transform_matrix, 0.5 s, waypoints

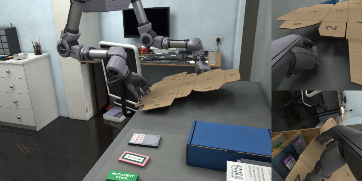R 272 -167 852, 56 6 -82, -25 96 -10, 96, tips 15 -12 123, 26 106 124, 5 107 125, -16 106 122, -40 102 103. L 482 165 840, -5 -33 -94, -68 71 -21, 0, tips 33 -78 95, 26 -110 121, 5 -40 64, -11 -38 59, -27 -36 54. Base. Camera 774 -1171 1297, -44 83 -34, 89 46 -5
right matrix: -0.787 -0.249 0.564 0.272 -0.260 0.964 0.061 -0.167 -0.559 -0.099 -0.823 0.852; gripper: 0.096; thumb: 0.015 -0.012 0.123; index: 0.026 0.106 0.124; middle: 0.005 0.107 0.125; ring: -0.016 0.106 0.122; little: -0.040 0.102 0.103
left matrix: -0.735 -0.677 -0.051 0.482 -0.626 0.705 -0.332 0.165 0.261 -0.212 -0.942 0.840; gripper: 0.000; thumb: 0.033 -0.078 0.095; index: 0.026 -0.110 0.121; middle: 0.005 -0.040 0.064; ring: -0.011 -0.038 0.059; little: -0.027 -0.036 0.054
base: 0.000 0.000 0.000

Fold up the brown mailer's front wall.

right matrix: -0.787 -0.247 0.565 0.272 -0.263 0.963 0.055 -0.168 -0.557 -0.106 -0.824 0.850; index: 0.026 0.106 0.125; middle: 0.005 0.106 0.125
left matrix: -0.640 -0.751 -0.162 0.471 -0.481 0.557 -0.677 0.119 0.599 -0.356 -0.718 0.849
